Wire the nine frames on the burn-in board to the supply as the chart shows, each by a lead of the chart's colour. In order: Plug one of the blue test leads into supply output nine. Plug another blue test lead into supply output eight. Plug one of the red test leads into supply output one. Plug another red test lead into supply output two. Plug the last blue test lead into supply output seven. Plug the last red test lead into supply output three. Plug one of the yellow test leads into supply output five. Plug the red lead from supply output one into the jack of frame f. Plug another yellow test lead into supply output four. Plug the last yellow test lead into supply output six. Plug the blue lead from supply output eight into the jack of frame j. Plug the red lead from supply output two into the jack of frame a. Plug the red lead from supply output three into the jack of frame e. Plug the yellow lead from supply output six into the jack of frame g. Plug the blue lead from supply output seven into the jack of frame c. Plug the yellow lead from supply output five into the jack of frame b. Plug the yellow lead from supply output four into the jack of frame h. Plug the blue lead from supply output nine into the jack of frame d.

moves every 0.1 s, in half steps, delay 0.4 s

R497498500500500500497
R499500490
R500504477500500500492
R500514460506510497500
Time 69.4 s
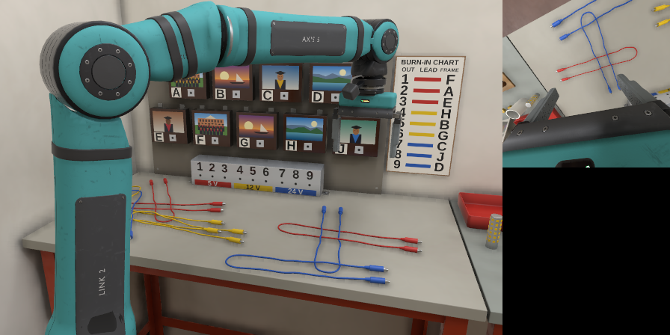C518 R560566469500600500410500543110

R499524448513524493489
R498532443519538487500
R498536446521548485486
R500540455524552482500
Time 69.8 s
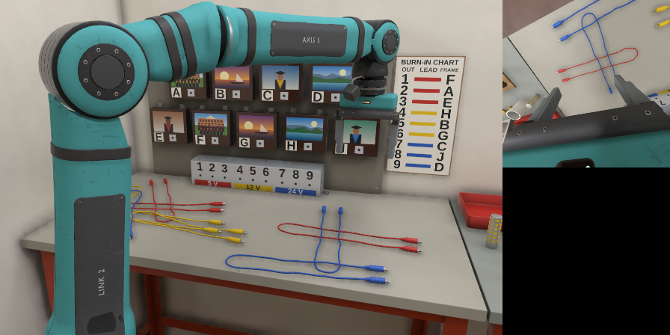C518 R560566468500600500410500543099

R502542459524554479486
R503544460521554476500
R502544462520554475486
R502544462519554473500
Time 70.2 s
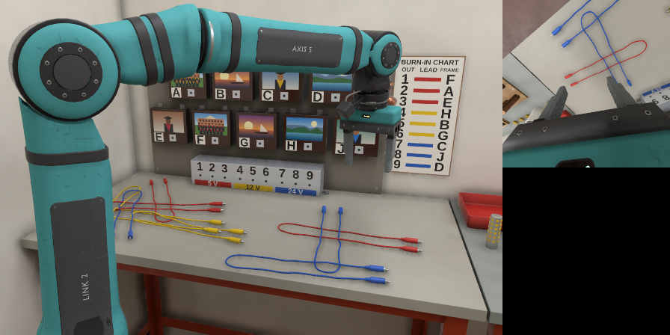C518 R560572460507599509420500560074

R502544465517554472489
R503546466516554470500
R505546468513554470492
R503548469509554469500
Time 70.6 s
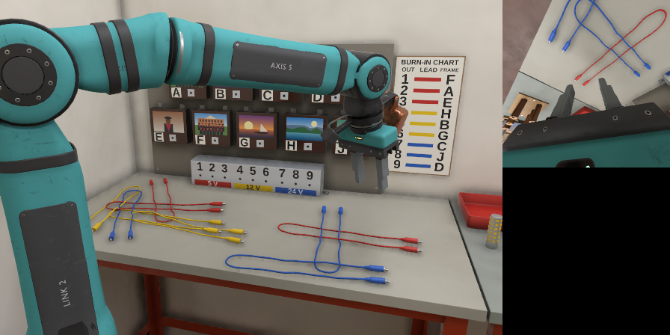C518 R561579453522596516441500581046

R505548470507554468497
R503548472505554468500
R503546475505552468500
R500546477502550470500
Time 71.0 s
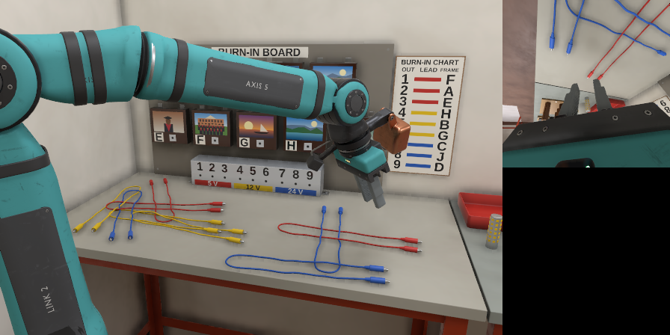C518 R562587448541590515468500595027

R500544480500548472500
R503544483499544476500
R503542486499536479500
R502540487499526484500
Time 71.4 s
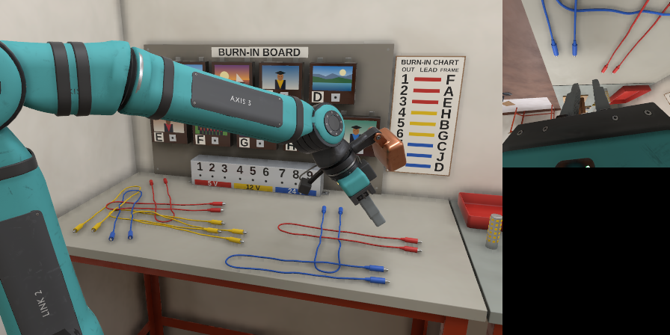C518 R563595444559581502496500600024

R500534492499516490500
R500524494
R499514499
R499506499
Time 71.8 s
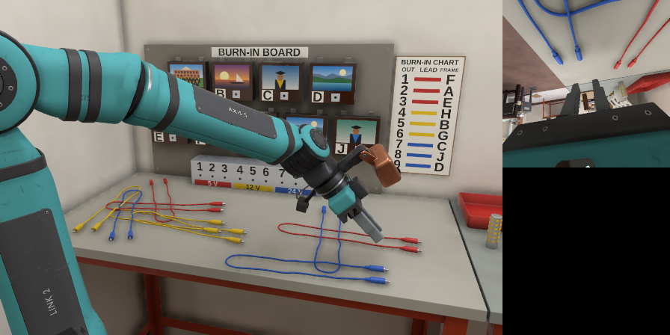C518 R564602441567573487519500598024

hold
hold
hold
hold
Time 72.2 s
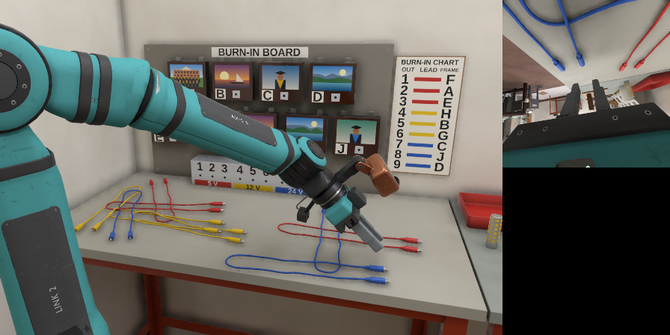C518 R564606441569571483524500597024

hold
hold
R497496497
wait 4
R499506499
R497520497
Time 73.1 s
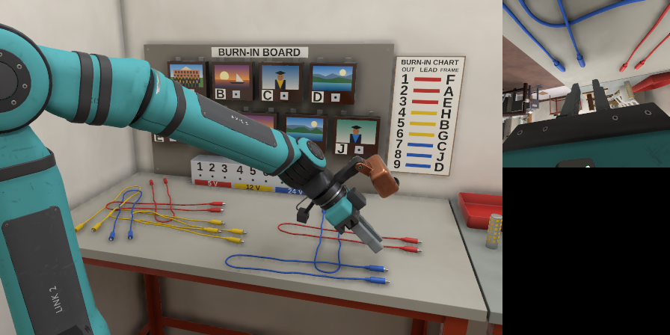C518 R564606441569571483524500597024

R497542497
R497560497499500499500
R499560499
R499550499
R499532499
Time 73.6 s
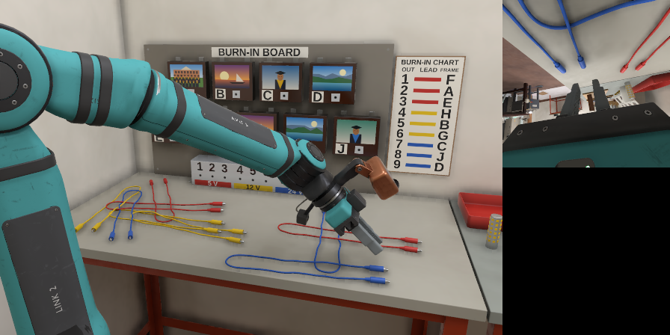C518 R563608440569571483524500597024

R499516499
hold
hold
hold
